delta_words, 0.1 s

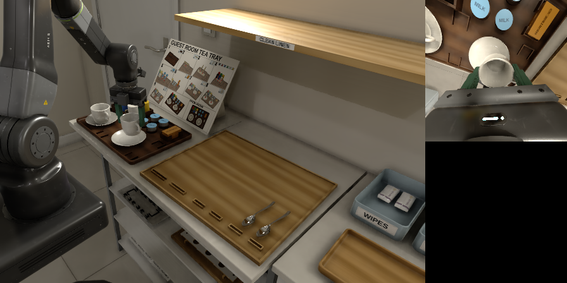R -261 504 944, 1 100 0, 96 -1 -27, 71. Base. Camera 1459, 2 52 85, 100 -4 0

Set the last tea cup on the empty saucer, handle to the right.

R left 20 down 14 away 8 ccw 5 close 10 B500500500
